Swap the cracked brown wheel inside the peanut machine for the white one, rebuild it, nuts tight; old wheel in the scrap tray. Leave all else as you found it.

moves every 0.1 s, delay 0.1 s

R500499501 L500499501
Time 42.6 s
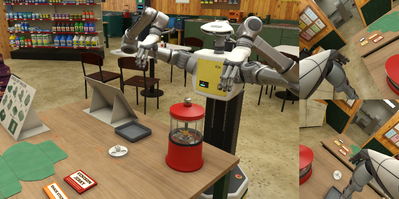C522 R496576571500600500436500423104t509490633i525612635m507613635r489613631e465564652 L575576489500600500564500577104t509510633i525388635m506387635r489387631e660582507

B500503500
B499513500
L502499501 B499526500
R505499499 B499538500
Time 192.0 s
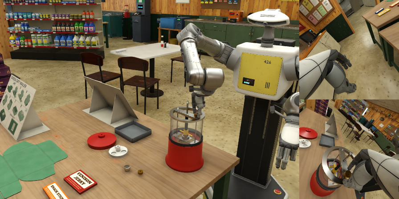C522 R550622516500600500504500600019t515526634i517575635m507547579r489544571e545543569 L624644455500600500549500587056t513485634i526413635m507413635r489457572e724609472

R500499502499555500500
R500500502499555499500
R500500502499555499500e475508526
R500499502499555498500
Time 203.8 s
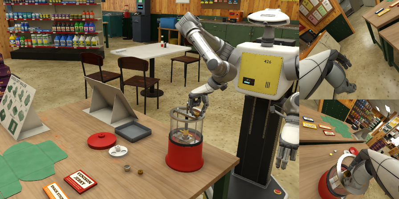C522 R550622516500600501400500505010t515532634i517567635m507548568r489547560e543527581 L624644455500600500549500587056t513485634i526413635m507413635r489457572e724609472

R500499501499446500500t501516496
R500499501499446500500t501517495
R500499501500446500500t501517495
R500499501500449499500t501517495e473510544
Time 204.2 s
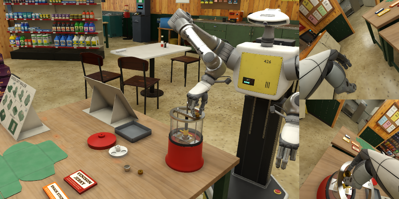C522 R551622516499600501425500434010t515532634i517567635m507548568r489547560e533526598 L624644455500600500549500587056t513485634i526413635m507413635r489457572e724609472

R499499501499466499500t501516495
R499499501498486499500t501516495
Rt501516495
R500499500t501517495
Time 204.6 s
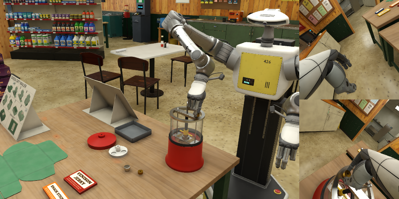C522 R551622516499600499450499414010t515532634i517567635m507548568r489547560e529528606 L624644455500600500549500587056t513485634i526413635m507413635r489457572e724609472

Rt501513496i502489496
R500499501500503499500t501505499i501496499
R500499501500507499500t500499500i500501500
R500499501500523499500
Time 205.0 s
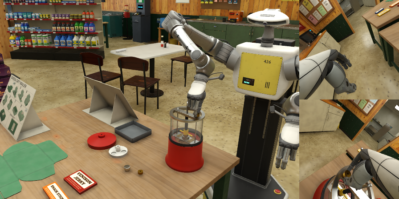C522 R550621516499600499446499416011t515531634i517568635m507548568r489547560e529528606 L624644455500600500549500587056t513485634i526413635m507413635r489457572e724609472

R500499501500541500500t500499500i500501500e521493463
R501499500500552500500i500501500
R501500500501555501500t500498500i500503500
R500500501501556501500t500497500i500504500e528504452
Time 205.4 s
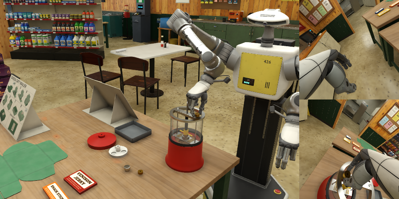C522 R550621516500600499406500465014t515528634i517570635m507548568r489547560e537526590 L624644455500600500549500587056t513485634i526413635m507413635r489457572e724609472

R500500502501555501500t500497500
R500499502500555500500
R501500502501555500500t500500499i500502500m500499505r500498505
R500500502501555500500t500501500m500498508
